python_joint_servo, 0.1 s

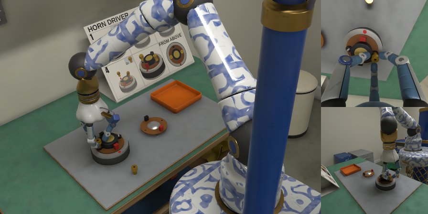R joints 21 47 53 101 -45 56 -22, 517 128 90, 0 -1 -100, 31 95 -1, 25, tips 0 -20 147, 17 10 147, -19 10 146. Torso joints 528. Base. Camera -289 537 834, 63 -51 -59, -66 -75 -5
arm.servo_j([0.375, 0.822, 0.922, 1.756, -0.785, 0.981, -0.386])
arm.gripper.move(0.025)
arm.move_thumb(0.000, -0.020, 0.147)
arm.move_index(0.017, 0.010, 0.147)
arm.move_middle(-0.019, 0.010, 0.146)
torso.move(0.528)
base.move(0.000, 0.000, 0.000)

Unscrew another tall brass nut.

arm.servo_j([0.315, 0.767, 0.820, 1.756, -0.686, 0.936, 0.069])
arm.move_index(0.018, 0.010, 0.147)
arm.move_middle(-0.018, 0.011, 0.146)
torso.move(0.526)
